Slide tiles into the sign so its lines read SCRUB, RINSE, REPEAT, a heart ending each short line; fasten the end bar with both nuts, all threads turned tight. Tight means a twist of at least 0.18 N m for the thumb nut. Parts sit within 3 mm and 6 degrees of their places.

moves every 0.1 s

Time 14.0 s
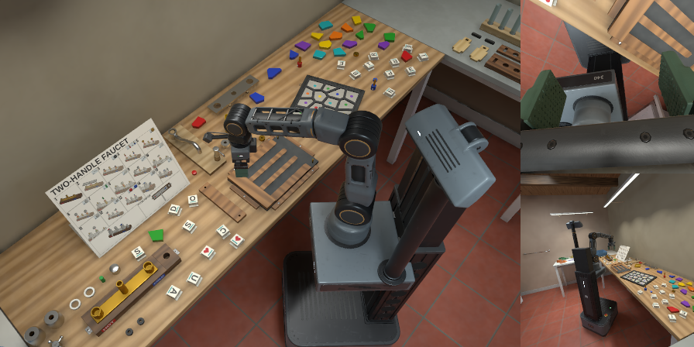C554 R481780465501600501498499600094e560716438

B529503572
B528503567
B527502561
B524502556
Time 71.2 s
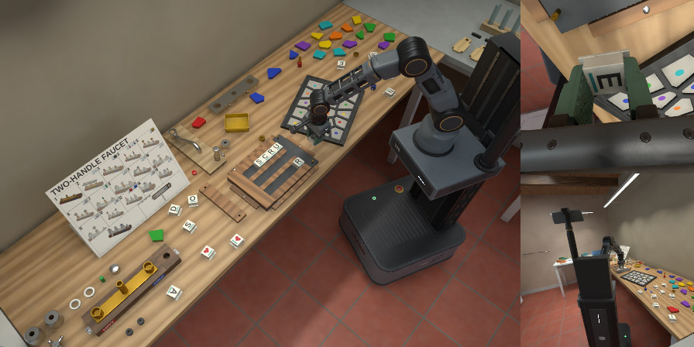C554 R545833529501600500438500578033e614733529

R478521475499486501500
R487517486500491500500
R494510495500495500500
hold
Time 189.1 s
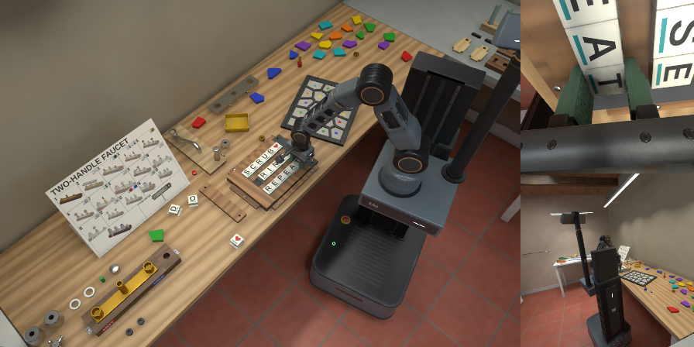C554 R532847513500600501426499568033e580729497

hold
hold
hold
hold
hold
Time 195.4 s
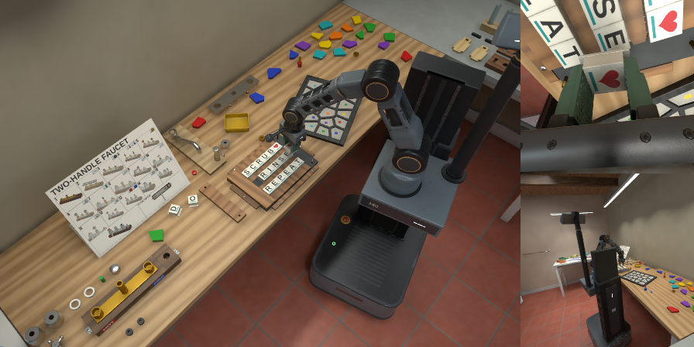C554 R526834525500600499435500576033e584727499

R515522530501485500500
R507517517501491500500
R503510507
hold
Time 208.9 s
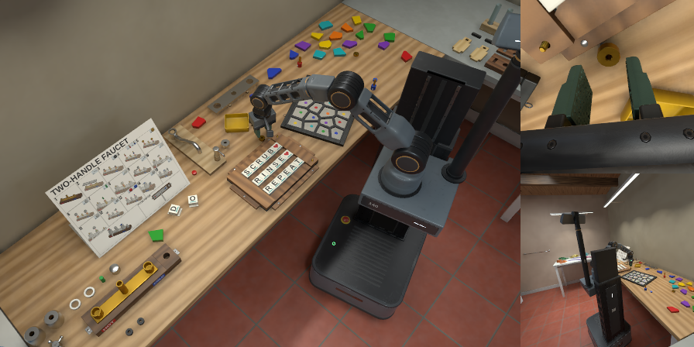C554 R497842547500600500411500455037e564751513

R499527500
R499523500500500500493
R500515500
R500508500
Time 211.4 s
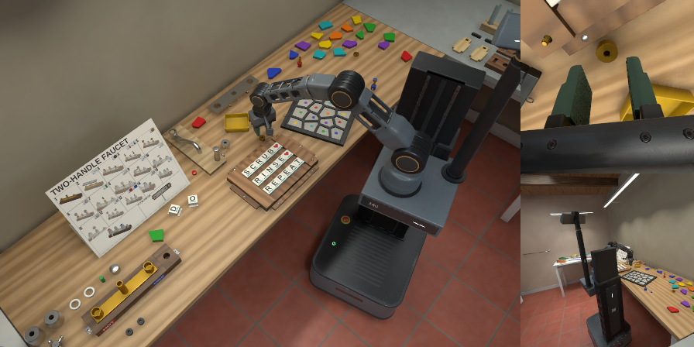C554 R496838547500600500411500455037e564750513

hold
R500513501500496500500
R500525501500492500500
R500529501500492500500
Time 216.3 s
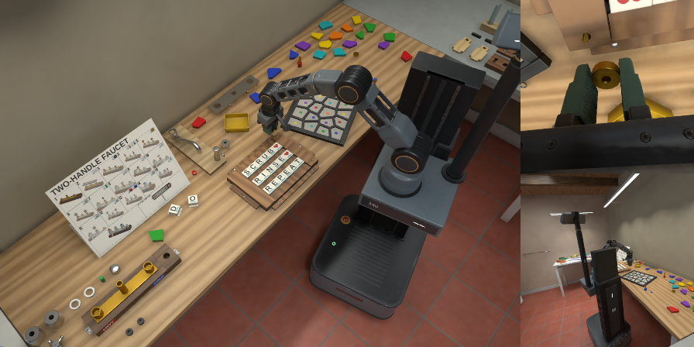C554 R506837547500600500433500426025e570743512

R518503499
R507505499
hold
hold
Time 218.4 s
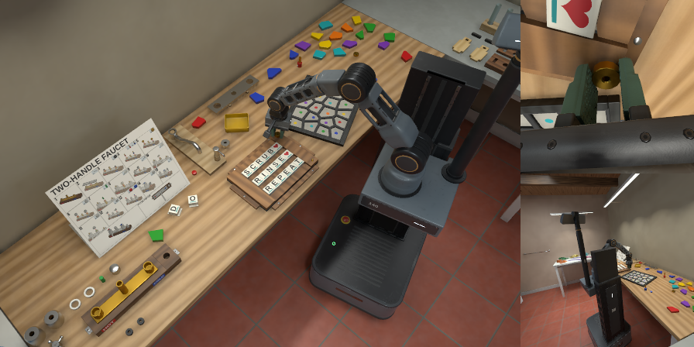C554 R512844547500600500408500539025e571742513

R502501498499562500500
R501501498500562500500
R501501498500562500500
R500501498499562500500
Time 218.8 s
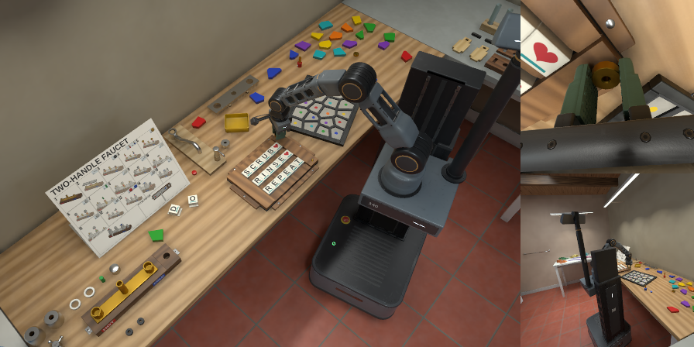C554 R513844546500600501473499596025e572742513

R499501497499562500500
R499501497499562500500
R498501498499562500500
R498501498499562500500
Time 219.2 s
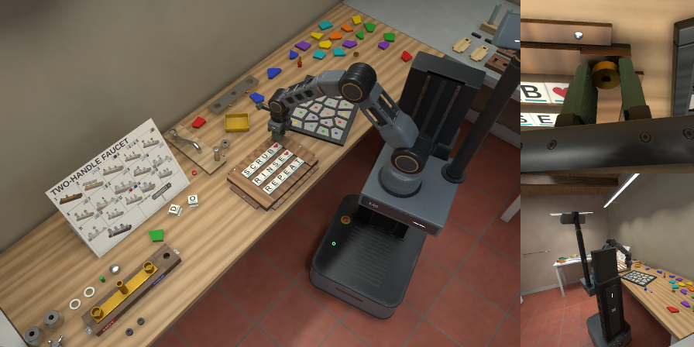C554 R513844545500600500558500581025e571741512

R497501498499562500500
R497501499499562500500
R497501500499562500500
R497501500500562500500
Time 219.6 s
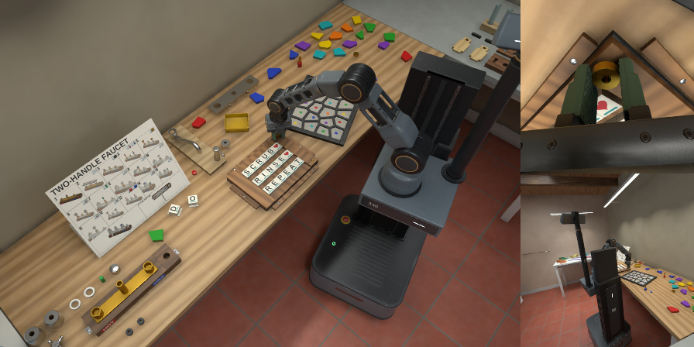C554 R512844545500600500598500517025e571742512

R497501501500563500500
R497501501500562500500
R497501502500562500500
R498501502500562500500
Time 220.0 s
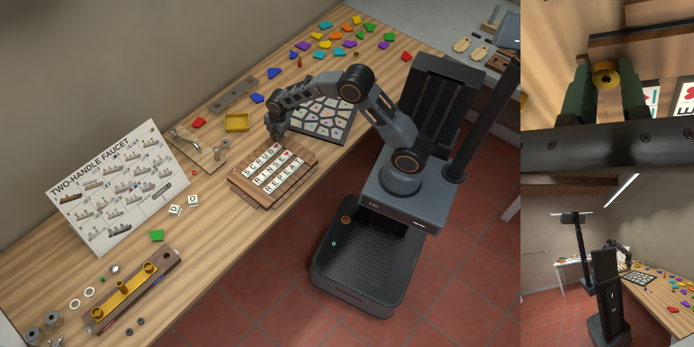C554 R511844545500600500567500426025e570743512

R498500503500562500500
R499500503499562500500
R499500503499558500510
R500500502500538500507
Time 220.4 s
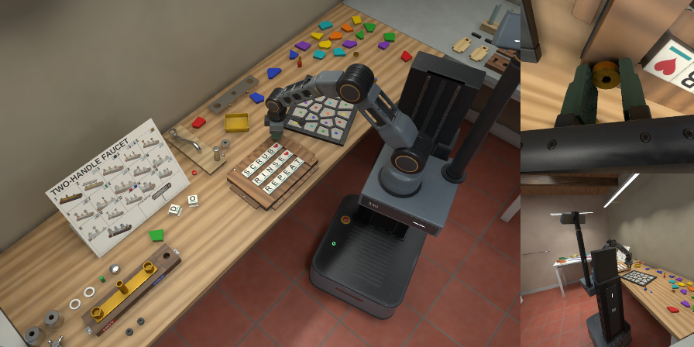C554 R511844546500600500495500400025e570743513

R500500501500516500500
hold
hold
hold
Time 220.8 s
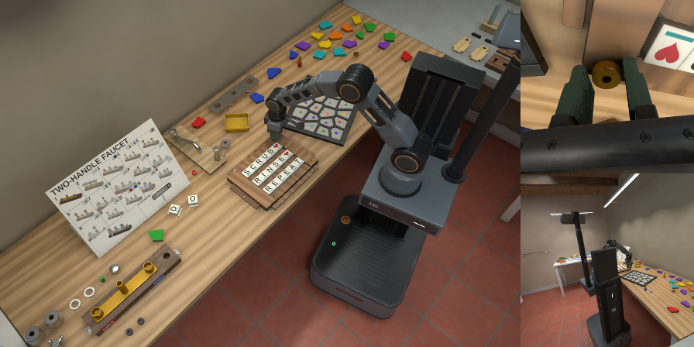C554 R511844546500600500471500404032e570743513

hold
hold
R501500499501475501500
R502500498501450501500
R503500498500440500500
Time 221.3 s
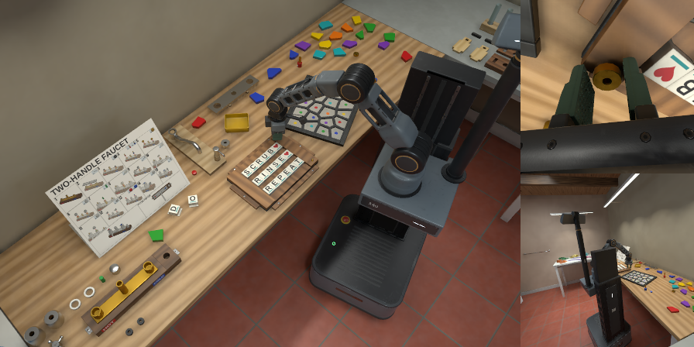C554 R511844546500600500517500401032e571742513

R502500500500439500500
R502500501500438500500
R501499500501438500500
R500500500501438500500
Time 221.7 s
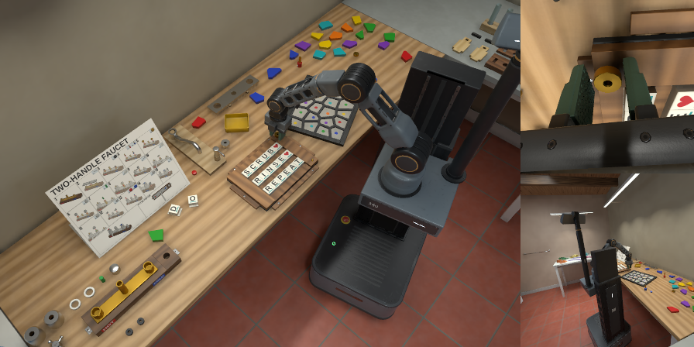C554 R512844546500600500588500452032e571742513

R500500500500438500500
R500500500500439500500
R500500500500439500500
R500500500500438500500
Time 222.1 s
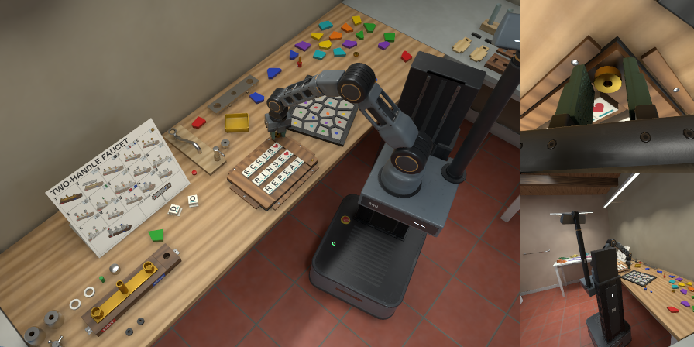C554 R512844546500600500596500528032e571742513

R500500500500438500500
R500500500501438500500
R500500500501439500500
R500500500500439500500
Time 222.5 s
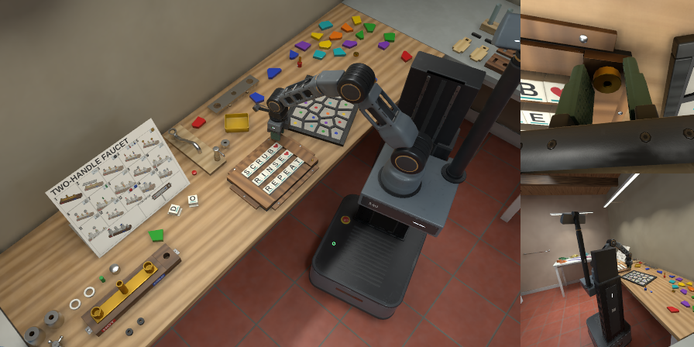C554 R512844546500600500527500596032e571742513

R500500500500439500500
R500500500500438500500
R500500499500438500500
R500500500500439501500
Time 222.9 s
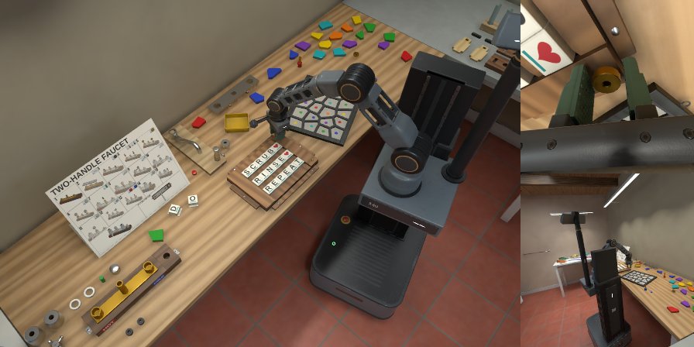C554 R512844546500600500442500581032e571742513

R500500500500438501500
R500500500501439500500
R500500500501438500500
R500500500500439500500
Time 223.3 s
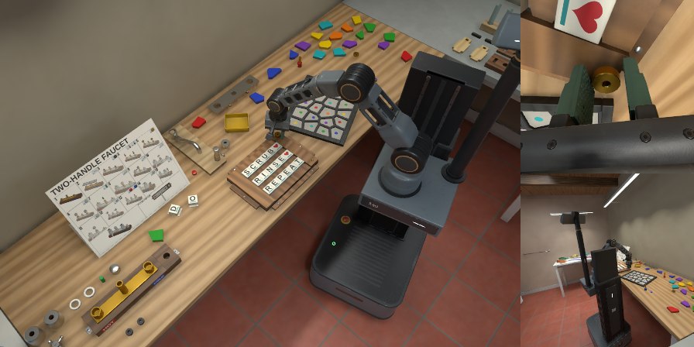C554 R512844546500600500400500505032e571742513

R500500500500442500481
R500500500500462500500
R500500500500484500500
hold
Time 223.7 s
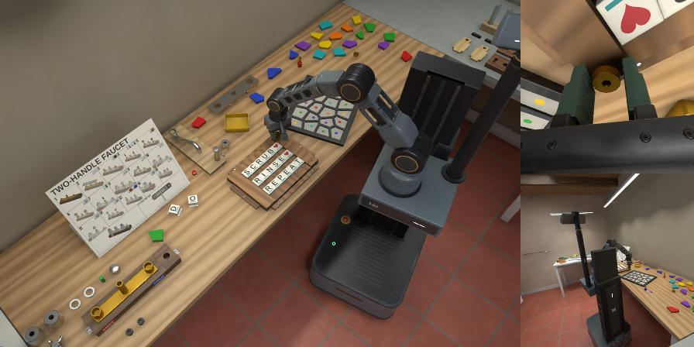C554 R512844546500600500408500461031e571742513

hold
hold
hold
hold
R500499499500525501500
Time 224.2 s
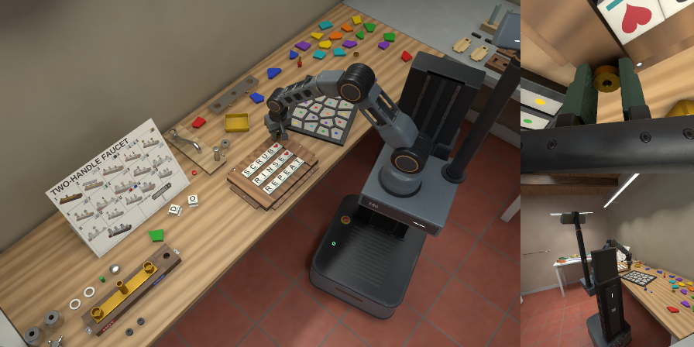C554 R512844546500600500407500464024e571742513

R500499499500550500500
R500499499500561500500
R500499499500561500500
R499499500500562500500
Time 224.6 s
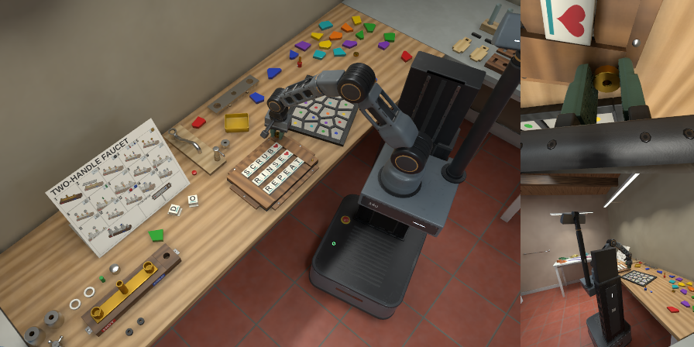C554 R512844546500600500412500548024e571742513

R499499500499562500500
R499499500499562500500
R499499499500562500500
R499499499500561500500
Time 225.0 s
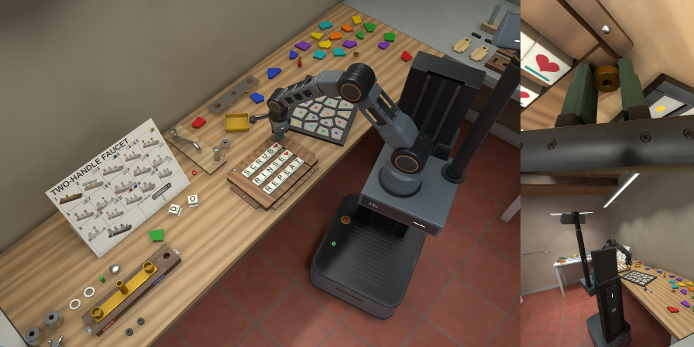C554 R512844546500600500483500599024e571742513

R499499500499562500500
R499499500499562500500
R499499500500562500500
R499499500500562500500
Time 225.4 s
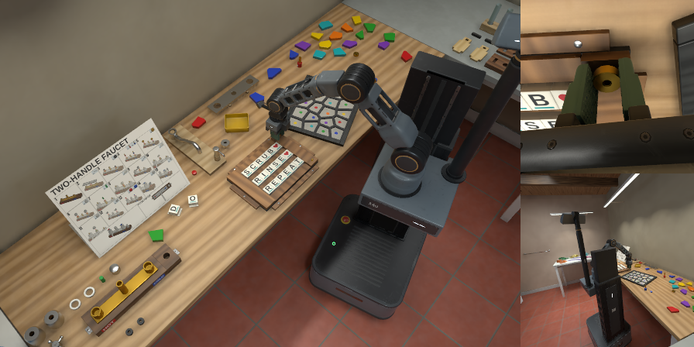C554 R512844546501600500567499575024e571742513

R500499500500562500500
R500499500500561500500
R500499500499561500500
R500499500499561500500
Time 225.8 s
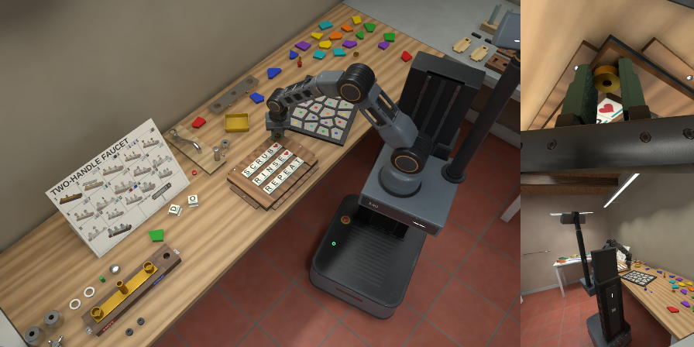C554 R512844546500600500600500494024e571742513

R500499500500561500500
R500499500500561500500
R501499500500562500500
R501499500500562500500
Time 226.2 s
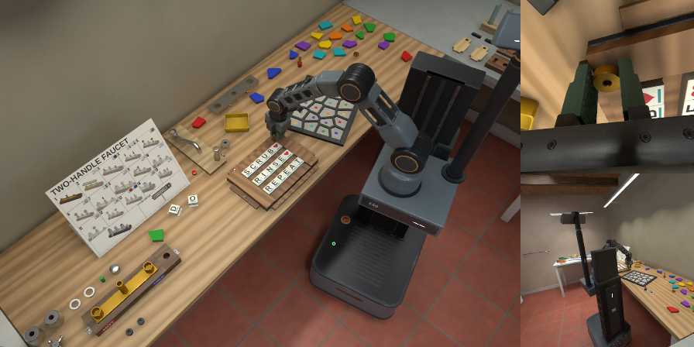C554 R512844546500600500558500418024e571742513

R500499500500562500500
R500499500500561500500
R500499500499557500510
R500499500499537500507
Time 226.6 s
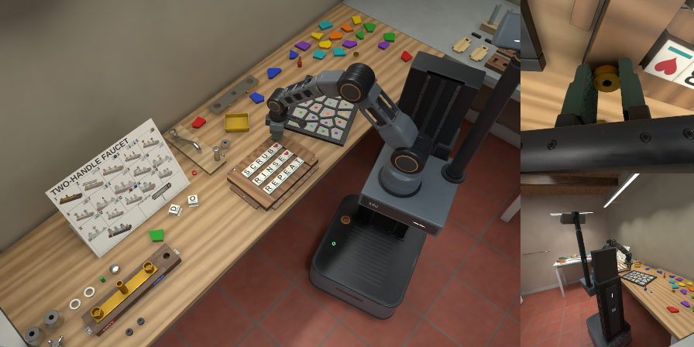C554 R512844546500600500478500402024e571742513

R500499499500516500500
hold
hold
hold
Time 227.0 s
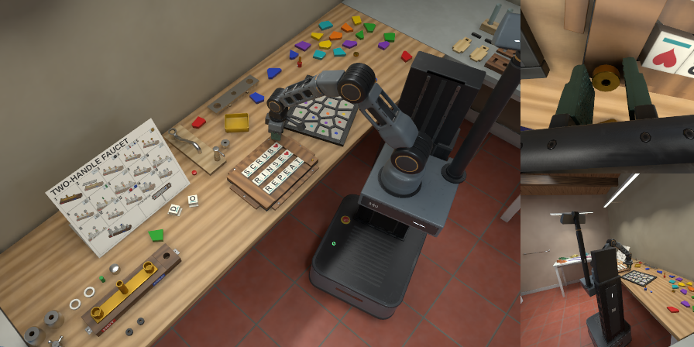C554 R512844546500600500472500404031e571742513

hold
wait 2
R500500500500475500500
R500500500500450500500
R500500500500440500500
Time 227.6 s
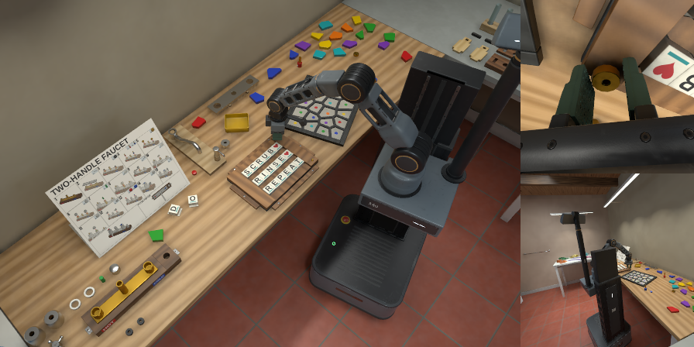C554 R512844546500600500507500400031e571742513

R500500500500439500500
R500500500501438500500
R500500500501439500500
R500499500500439500500
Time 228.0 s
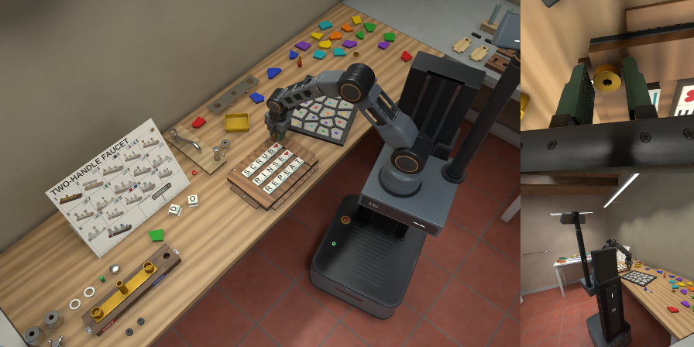C554 R512844546500600500582500442031e571742513

R500499500500438500500
R501500500500439500500
R501500500500439500500
R500500500500438500500
